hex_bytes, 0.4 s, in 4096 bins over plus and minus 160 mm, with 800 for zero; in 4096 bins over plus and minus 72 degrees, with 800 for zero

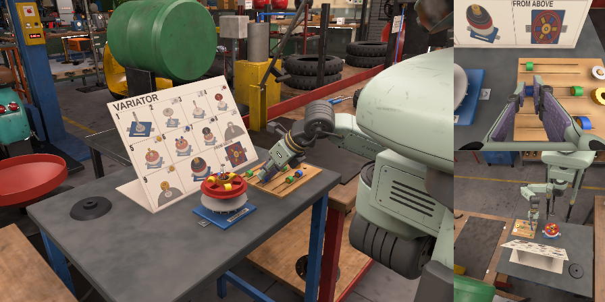R 95 456 861, -45 78 43, 69 0 72, 14. Camera 500, -1 41 91, 100 3 0

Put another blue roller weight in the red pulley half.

93D7876AC80979A719FFB
